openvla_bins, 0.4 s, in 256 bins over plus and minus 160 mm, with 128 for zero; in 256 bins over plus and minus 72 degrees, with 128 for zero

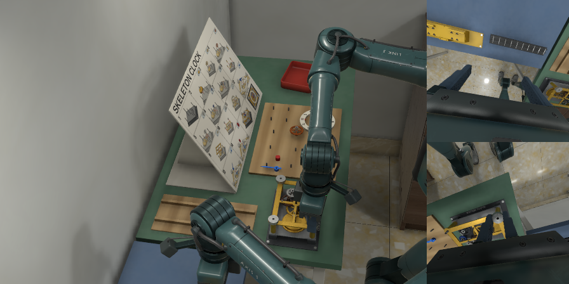R 229 185 1347, 7 73 68, -32 66 -68, 22. L 13 279 1123, 6 73 68, 22 -67 70, 110. Base. Camera 1139, -7 -73 -68

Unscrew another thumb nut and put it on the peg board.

128 128 128 122 62 65 0 128 128 128 128 128 128 255 128 128 128
